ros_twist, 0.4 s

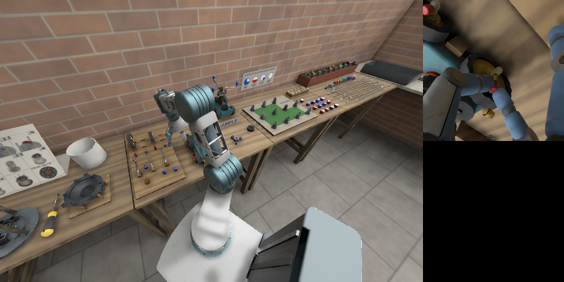R 473 -296 954, -10 -17 -98, 88 -47 -1, 5, tips 0 -13 155, 97 0 156, 0 12 155, -97 0 156. Base. Head -54 46. Camera -13 98 1558, 40 -56 -72, -81 -58 0

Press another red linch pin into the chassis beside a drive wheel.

twist: {linear: {x: -0.001, y: -0.001, z: -0.024}, angular: {x: 0.00, y: 0.00, z: 0.00}}
gripper: {position: 0.000}
thumb: {thumb_x: 0.000, thumb_y: -0.002, thumb_z: 0.001}
index: {index_x: 0.000, index_y: 0.000, index_z: 0.000}
middle: {middle_x: 0.000, middle_y: -0.002, middle_z: -0.004}
ring: {ring_x: 0.000, ring_y: 0.000, ring_z: 0.000}
cmd_vel: {linear: {x: 0.000, y: 0.000}, angular: {z: 0.000}}
head: {pan: 0.00, tilt: 0.00}
